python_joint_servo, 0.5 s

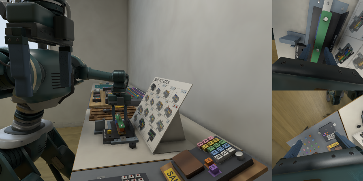R joints 10 121 3 102 123 -96 12, 334 -448 298, 0 0 -100, 0 100 0, 110. L joints 78 31 -81 118 82 -97 14, 362 75 70, 0 -1 -100, 95 31 0, 46. Torso joints 344. Base. Camera 518 -736 332, -9 99 -15, 100 9 1
right.servo_j([0.183, 2.113, 0.054, 1.786, 2.150, -1.684, 0.213])
right.gripper.move(0.110)
left.servo_j([1.354, 0.541, -1.411, 2.063, 1.427, -1.693, 0.243])
left.gripper.move(0.046)
torso.move(0.344)
base.move(0.000, 0.000, 0.000)

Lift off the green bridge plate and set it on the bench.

left.servo_j([1.346, 0.542, -1.417, 2.063, 1.416, -1.686, 0.242])
left.gripper.move(0.006)
